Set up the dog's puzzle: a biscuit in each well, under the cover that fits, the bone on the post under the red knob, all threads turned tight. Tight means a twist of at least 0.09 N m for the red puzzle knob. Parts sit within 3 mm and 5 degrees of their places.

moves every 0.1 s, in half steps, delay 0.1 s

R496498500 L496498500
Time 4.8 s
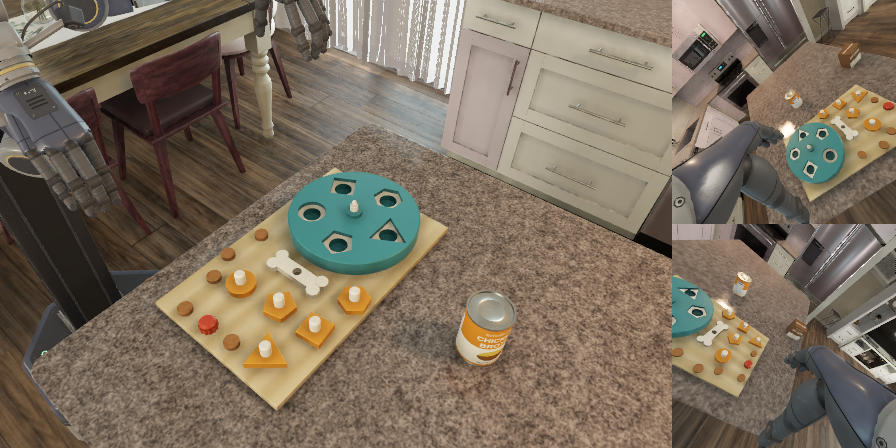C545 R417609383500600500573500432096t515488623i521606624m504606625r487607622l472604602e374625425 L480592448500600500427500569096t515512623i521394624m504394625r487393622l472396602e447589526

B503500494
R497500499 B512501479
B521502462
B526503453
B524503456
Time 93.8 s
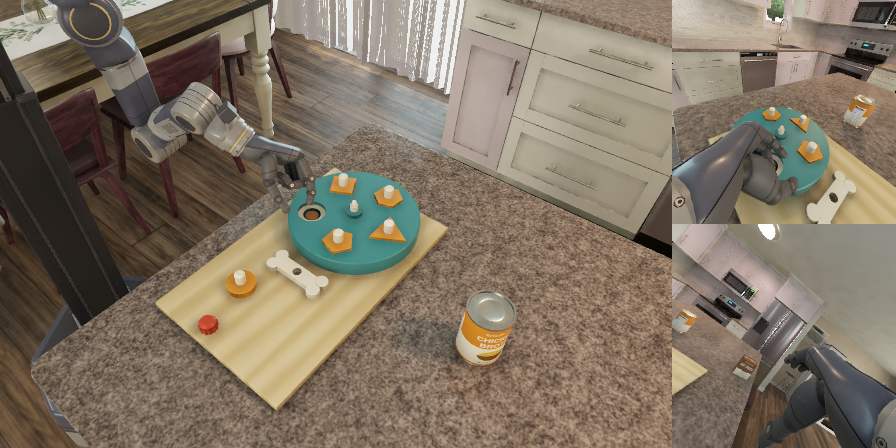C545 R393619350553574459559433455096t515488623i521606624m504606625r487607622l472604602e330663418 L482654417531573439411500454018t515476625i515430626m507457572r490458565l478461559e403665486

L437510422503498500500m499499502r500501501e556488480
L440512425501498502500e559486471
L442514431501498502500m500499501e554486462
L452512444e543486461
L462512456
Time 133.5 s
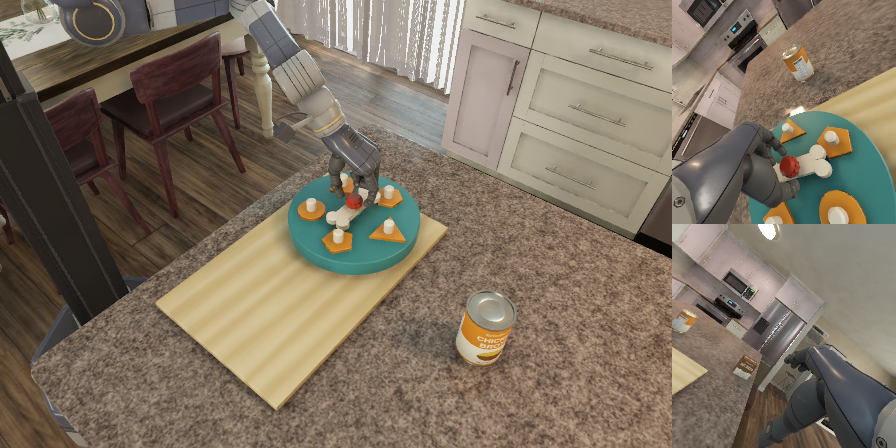C545 R393619350553574459559433455096t515488623i521606624m504606625r487607622l472604602e330663418 L509656425499600500408499538024t515480624i515426625m506457574r490460566l478461560e459597511

L499498498500398500500
L499498498502394499500e528504403
L497500500502394499500
L496498501500394500500e514510393
L496500501501404502500
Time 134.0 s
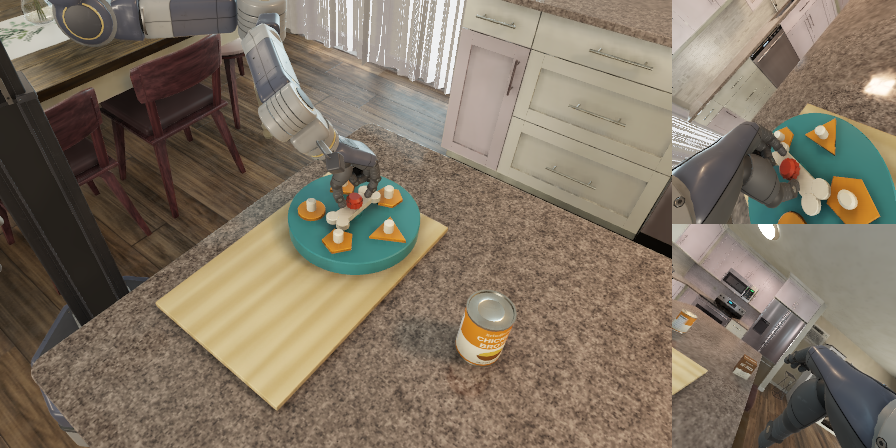C545 R393619350553574459559433455096t515488623i521606624m504606625r487607622l472604602e330663418 L510656425501600499416500445024t515480624i515426625m506457574r490460566l478461560e466598489

L496498501501426502500
L494498502501452502500
L496498501500478500500
hold
hold
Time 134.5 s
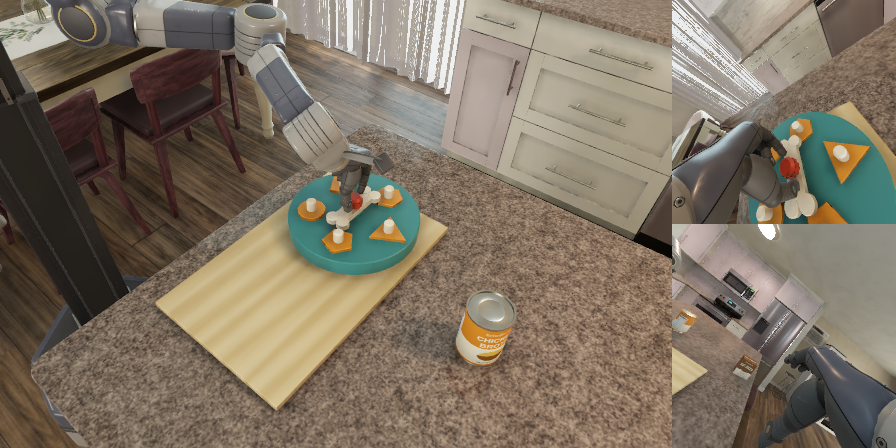C545 R393619350553574459559433455096t515488623i521606624m504606625r487607622l472604602e331663418 L510656425500600500453500412024t515480624i515426625m506457574r490460566l478461560e467601473

hold
Lt500495500i500504500
hold
Li500504500
Lt500496500i500504500
Lt500501500i500504500
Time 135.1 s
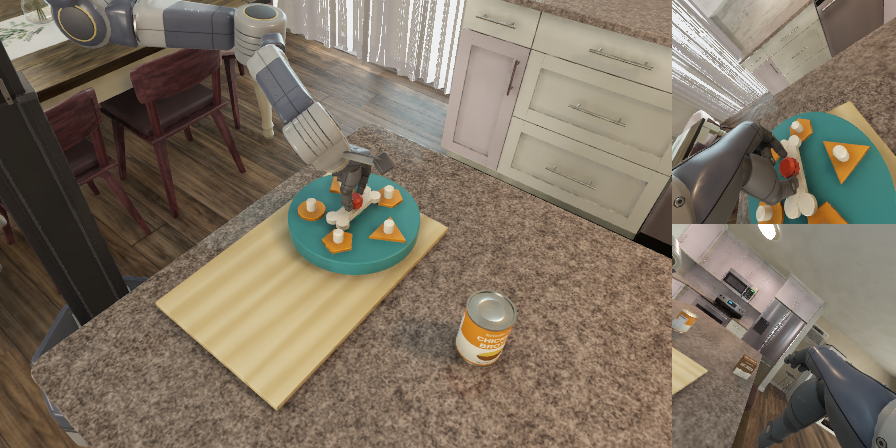C545 R393619350553574459559433455096t515488623i521606624m504606625r487607622l472604602e331663418 L510656425500600500453500412017t516476624i515430625m506457574r490460566l478461560e467601473

L498498501500504500500i500504500
L497498503500522500500t500496499
L496498501500546500500t500490498i501508498m500500497r500500498l501500498e503490536
L497498500500574500500t500491498i501506498r500500497
L498498501500594500500t499491498i501508498m500500497l501499497e495484589
L498498501500602500500m500500497r500500497
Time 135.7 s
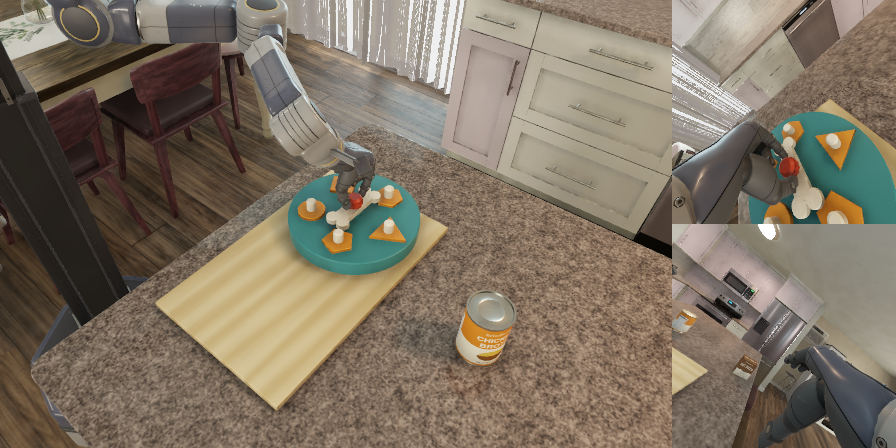C545 R393619350553574459559433455096t515488623i521606624m504606625r487607622l472604602e331663418 L510656425500600500426500433015t516475624i515433625m507457572r490460564l479461558e467599482

L498498501500604500500t500491498i501508498m500500497r500500497l501500497e481486598
L497498500498604501500t500489498i501510498m500500497l500500498
L496498501497602500500t500488497i502511497m500500497r500500497l500500498e469496586
L498498501497592500500t500487497i502513497m500500497l500500498e473488565
Re503498497 L498498501500580500500i502514496m500500497r500499497l500499498
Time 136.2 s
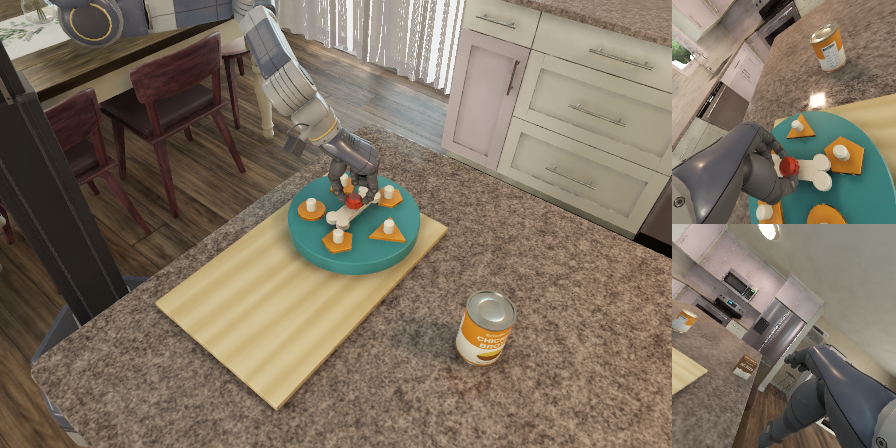C545 R393619350553574459559433455096t515488623i521606624m504606625r487607622l472604602e330663418 L510656425500600500403500526014t516474624i515432625m507457568r490460560l479460555e461596507

L498498501500574500500m500500497l500499498e487500526
L498496501497572500500r500499498l500499498
L498496501497570500500m500499498r500499498
L498496501498570501500
L498496501500574500500
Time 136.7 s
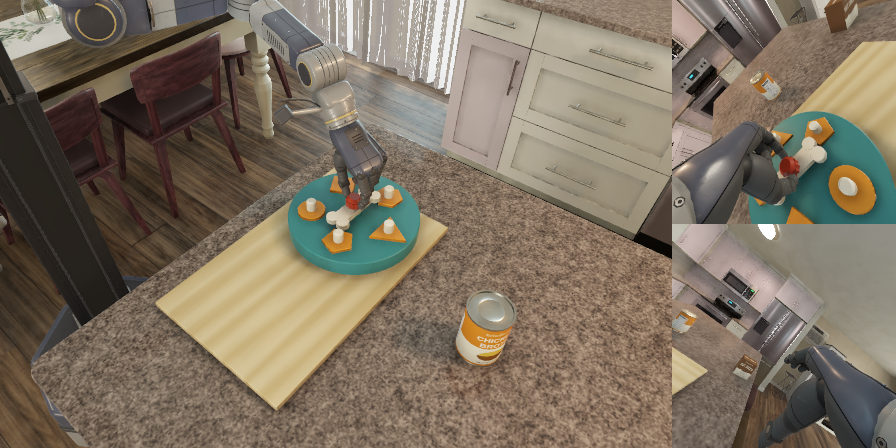C545 R393619350553574459559433455096t515488623i521606624m504606625r487607622l472604602e331663418 L510656425500600500445500583014t516473624i515433625m507456564r490459557l478459552e457598515

L498498501500578500500t499487497m500499499r500498499l500499499
L498498501500588500500
L498498501500598500500
L497498500500598500500
L498498501502594499500e531474382
